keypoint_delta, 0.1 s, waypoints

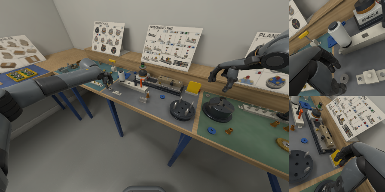R 341 255 366, 0 100 0, -17 0 99, 62, tips 17 7 124, 27 86 125, 6 86 125, -13 40 67. L -270 427 603, 1 100 0, -16 0 -99, 39, tips 17 -19 124, 26 -75 125, 6 -74 125, -13 -40 66. Base. Head 0 42. Camera 1341, 0 67 74, 100 0 0

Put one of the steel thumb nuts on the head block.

R500499500499501499500501499t500500500i500500500m500500500r500500500 L502531505498500497500500506t500500500i500500500r500500500 B500500500 E505500
